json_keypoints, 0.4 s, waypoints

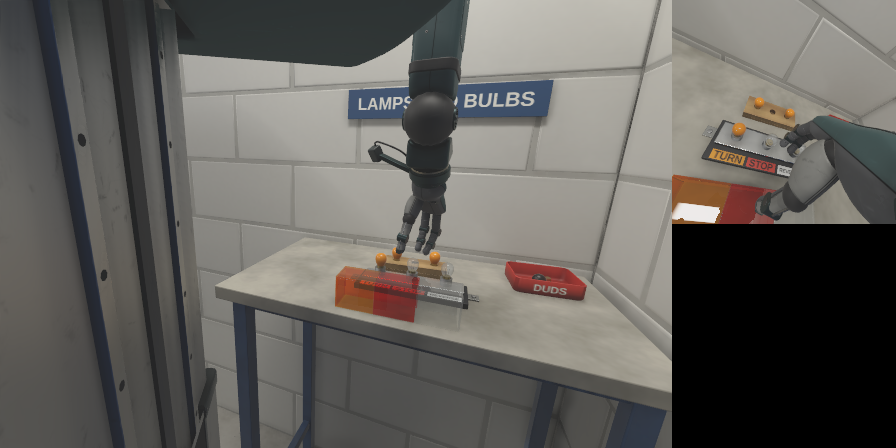R 281 325 993, -25 -2 -97, 77 60 -22, 75, tips 15 2 124, 24 91 125, 6 92 125. Base. Camera 39 -190 1164, 17 96 -23, 99 -17 3
{"arm": {"points": [310.8, 327.6, 1108.9, 244.0, 296.4, 1003.0, 317.1, 352.9, 982.5], "thumb": [14.9, 1.9, 124.1], "index": [23.9, 91.4, 125.4], "middle": [6.0, 91.6, 125.1]}, "base": [0.0, 0.0, 0.000]}

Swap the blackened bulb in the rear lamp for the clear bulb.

{"arm": {"points": [244.3, 309.3, 1113.8, 218.7, 255.6, 999.4, 266.0, 336.9, 989.7], "thumb": [15.0, 2.0, 124.2], "index": [23.9, 91.9, 125.1]}}
